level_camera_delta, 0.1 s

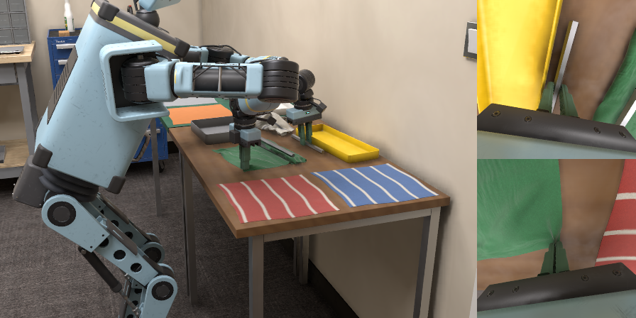R 11 582 1572, -1 100 0, 49 0 -87, 2. L 223 583 1804, 10 99 4, -90 10 -42, 14. Base. Camera 1381, 0 34 94, 100 1 0

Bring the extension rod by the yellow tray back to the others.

R500500500500500500498 L496482497500500501487 B500500500
